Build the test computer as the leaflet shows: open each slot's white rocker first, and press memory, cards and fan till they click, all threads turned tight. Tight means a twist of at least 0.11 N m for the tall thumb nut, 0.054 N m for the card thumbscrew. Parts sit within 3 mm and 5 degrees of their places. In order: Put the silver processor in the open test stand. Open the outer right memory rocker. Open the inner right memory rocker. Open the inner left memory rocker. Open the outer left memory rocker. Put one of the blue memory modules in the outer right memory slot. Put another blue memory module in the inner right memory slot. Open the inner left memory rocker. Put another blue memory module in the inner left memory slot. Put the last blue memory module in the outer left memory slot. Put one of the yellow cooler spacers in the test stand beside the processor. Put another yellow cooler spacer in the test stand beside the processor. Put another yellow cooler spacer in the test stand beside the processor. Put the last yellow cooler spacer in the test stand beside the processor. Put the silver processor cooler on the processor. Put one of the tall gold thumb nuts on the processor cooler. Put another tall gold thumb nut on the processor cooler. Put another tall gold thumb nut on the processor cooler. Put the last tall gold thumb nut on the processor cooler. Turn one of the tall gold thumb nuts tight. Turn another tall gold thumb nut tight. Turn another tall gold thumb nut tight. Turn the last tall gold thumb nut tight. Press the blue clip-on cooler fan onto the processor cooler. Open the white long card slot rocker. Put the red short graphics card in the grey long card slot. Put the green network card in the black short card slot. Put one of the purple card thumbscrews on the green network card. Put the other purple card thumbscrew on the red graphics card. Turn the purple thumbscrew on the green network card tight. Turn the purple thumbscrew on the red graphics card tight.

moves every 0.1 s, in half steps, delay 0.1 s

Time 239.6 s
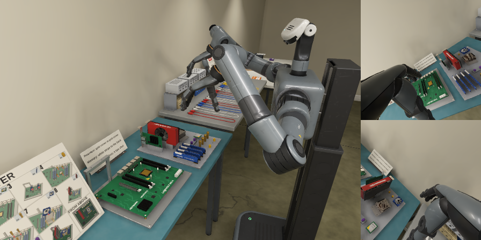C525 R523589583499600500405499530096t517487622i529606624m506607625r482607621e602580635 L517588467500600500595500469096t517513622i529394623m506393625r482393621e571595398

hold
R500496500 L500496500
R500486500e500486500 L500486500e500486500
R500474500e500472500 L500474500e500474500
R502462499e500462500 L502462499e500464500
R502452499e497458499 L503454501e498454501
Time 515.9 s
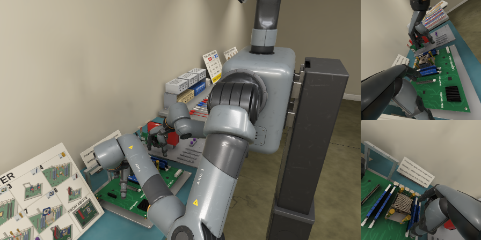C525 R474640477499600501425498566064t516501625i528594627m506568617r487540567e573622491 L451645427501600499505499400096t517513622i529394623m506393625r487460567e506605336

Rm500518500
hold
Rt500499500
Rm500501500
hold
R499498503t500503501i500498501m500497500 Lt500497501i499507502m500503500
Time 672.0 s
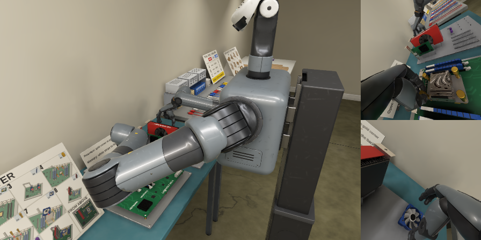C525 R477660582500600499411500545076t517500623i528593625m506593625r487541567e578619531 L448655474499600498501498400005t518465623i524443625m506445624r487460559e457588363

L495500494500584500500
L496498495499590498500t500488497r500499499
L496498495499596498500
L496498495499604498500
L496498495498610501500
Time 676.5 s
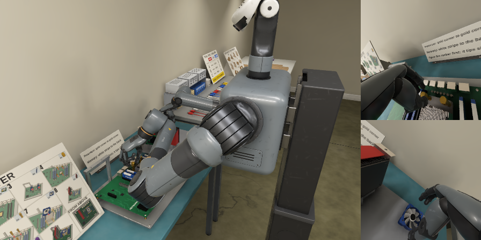C525 R477660582500600499411500545076t517500623i528593625m506593625r487541567e578619531 L447653474499600499596501529018t516471624i525436625m506436624r487460566e476618392

hold
Lt500498500i500502500m500501500
L503500501t500495500i500505500m500505500
L503502501
L501504502500502500500t500501500i499505500m500505500
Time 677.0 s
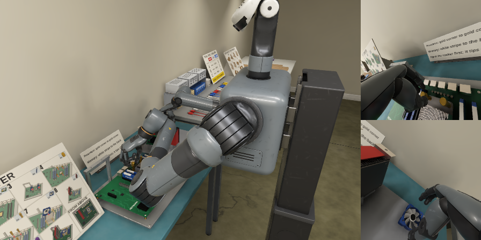C525 R477660582500600499411500545076t517500623i528593625m506593625r487541567e578619531 L447654474499600499595501531015t516469624i525438625m506437624r487460566e476618393

L500504500500504500500i499505500m500505500
L499502498500506500500i499505500m500505500
L500502500500508500500i500501500m500505500
L502502499500514500500t501498499i500502499m500501499e488492484
L502500499500524500500t501492498i500504498m500502498r500500499
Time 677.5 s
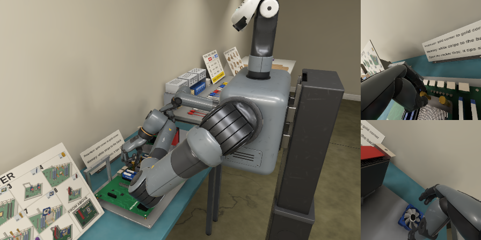C525 R477660582500600499411501545076t517500623i528593625m506593625r487541567e578619531 L447654474499600498596501527010t516470624i524443625m506445625r487460566e475618391

L503500501500556500500t501489498i499506498m500503498r500500497
L502500499501588497500t501489497i499507498m500504498
L501500497501606497500t501489497m500505498r500500497e465456401
L501500497500610500500t501489496i499508497r500500497
L501500497500610500500t501487496i499509496m500506497e470436419
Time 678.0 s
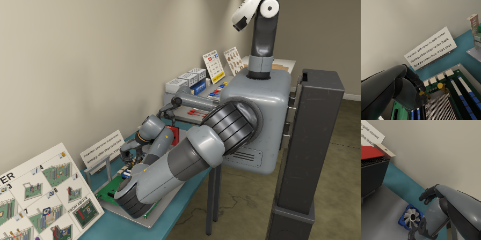C525 R477660582500600499411500545076t517500623i528593625m506593625r487541567e578619531 L448655474500600498594500466006t517467623i524444625m506445624r487460563e468612375

L500500496501610497500i499510496r500500497
L500500496501604497500
L500500496501598497500r500499497
L499500494499592498500
L497500495499586498500
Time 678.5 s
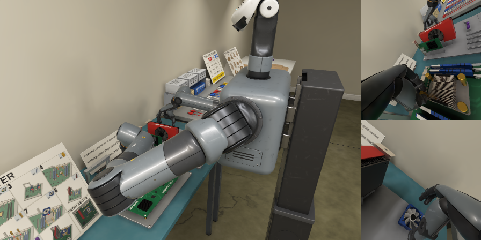C525 R477660582500600499411501545076t517500623i528593625m506593624r487541567e578619531 L448655474499600499522499402005t517466623i524443625m506445624r487459559e460593362

L495500494499582498500t500488496r500499499
L495500494499584498500
L496500495499588498500
L496500495499596498500
L496500495497604499500
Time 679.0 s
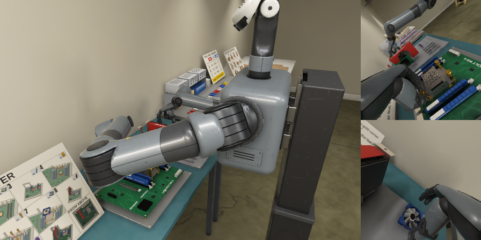C525 R477660582500600499411500545076t517500623i528593625m506593625r487541567e578619531 L447655473499600499444499417005t517465623i524443625m506444624r487458557e454584373

L496500495497608499500
L496498495497610499500e511494615
L494498496498610501500
L495498498498610501500
L495498498496604502500e530484594
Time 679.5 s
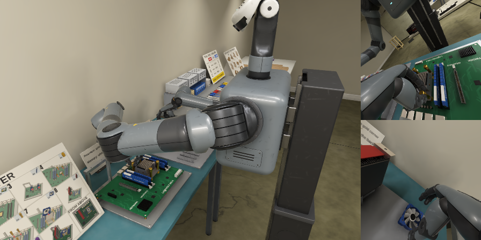C525 R477660582500600499411500545076t517500623i528593625m506593625r487541567e578620531 L447655473500600500400500504005t516465623i524443625m506444624r487458557e456584400

L495498498496592502500
L496498497498566501500
L496498497498532501500
hold
hold
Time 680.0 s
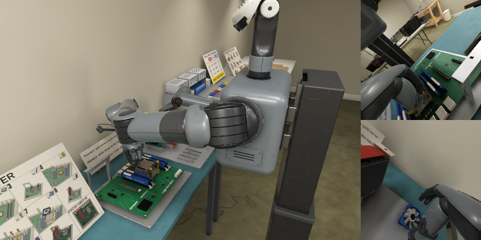C525 R477660582500600499411500545076t517500623i528593625m506593625r487541567e578619531 L447655474500600499426501567005t516466623i524443625m506444624r487458557e462582416

hold
Lt501493498i500506498m500504498
L496498497498496501500t500499500i500501500m500501500
L496496497498492501500t500501500i500499500m500499500
L496494497501488502500t500501500i500498500m500498500
L496494497501482502500t500502500i500498500m500498500
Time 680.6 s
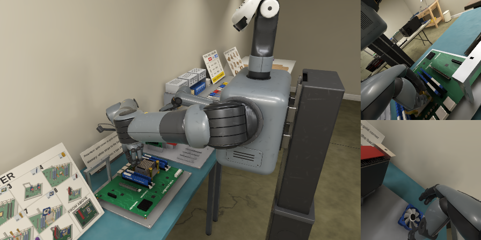C525 R477660582500600499411500545076t517500623i528593625m506593625r487541567e578619531 L447654474500600498425501566008t516467623i524442625m506443625r487458557e462582416

L498494496500470500500t500503500i500498500m500498499
L498496496500438500500i500497500m500498499e481500465
L501500497500408500500t500500499
L501500497499394498500t500499500m500500499
L501500497499390498500e476510396
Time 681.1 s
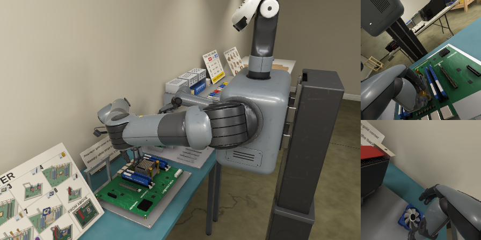C525 R477660582500600499411500545076t517500623i528593625m506593625r487541567e578619531 L446654473499600499404499526015t516470623i525439625m506438625r487458557e458583406

L502498499502390499500
L504498498502392499500
L504498498502392499500e497494393
L502500499502392499500m500502500
L502500499502400499500i500501499
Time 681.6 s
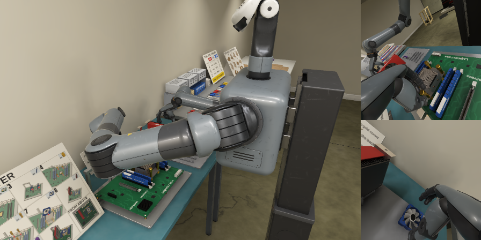C525 R477660582500600499411500545076t517500623i528593625m506593625r487541567e578619531 L447654473499600498427497432014t516469623i525438625m506438624r487458557e454584378

L503500501502408499500e511500437
L503500501503414501500m500502499e519528448
L503498501504418505500
L504500503504420507500i500502500m500500499
L504500505501414515500m500499501
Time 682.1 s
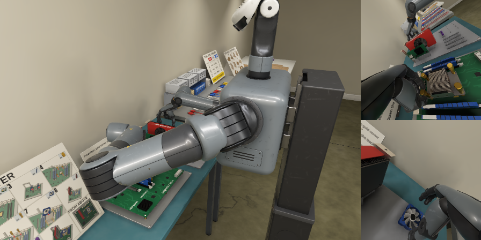C525 R477660582500600499411501545076t517500623i528593625m506593625r487541567e578619531 L447654473498600497502497400014t516469623i525437625m506440624r487458557e457587362

L504500505498406523500m500499501
L502500508493400528500
L500500509486394527500i500502499
L503500510483400524500e518540629
L503500510482414518500t500501500i500497500m500498500r500501503e518520625
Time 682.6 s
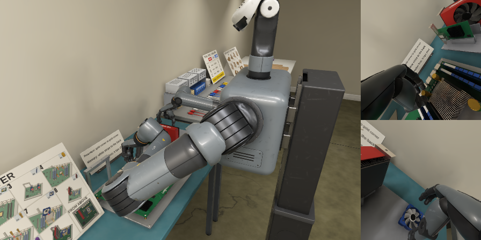C525 R477660582500600499411500545076t517500623i528593625m506593625r487541567e578619531 L447654474484598484579503439013t516469623i525439625m506439624r487458557e465607375

L501498506486442511500e516510588
L503498501494474505500t501500500m500498500
hold
Lr500500503
L500500500r500501504
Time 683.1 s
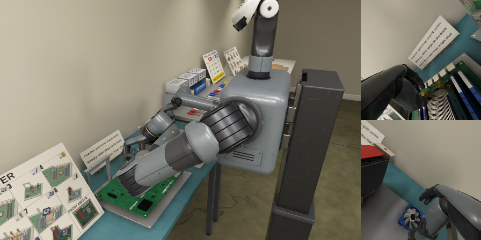C525 R477660582500600499411500545076t517500623i528593625m506593625r487541567e578619531 L448654474485594469597508478017t516470623i525436625m506437624r487459560e468610393

Lt500501500r500501505
Lm500499500
Lr500500502
Lr500500501e505506502
Lr500500501e526530503
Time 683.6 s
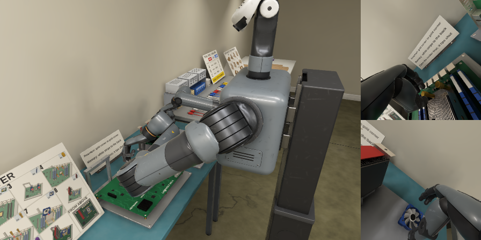C525 R477660582500600499411500545076t517500623i528593625m506593625r487541567e578619531 L448654475485594469597508477018t517470623i525436625m506436624r487460566e468610393

L500500500e546552504
Le558558505
L499500498e562554508
Le566548512
L499502498e568542516
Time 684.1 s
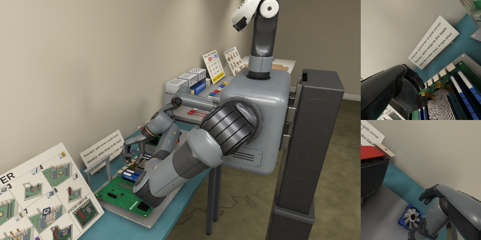C525 R477660582500600499411500545076t517500623i528593625m506593625r487541567e578620531 L448653475486594469597507478018t517470623i525436625m506436624r487460566e480622394

L499502498e548528512
L500502500499500503500
hold
hold
hold
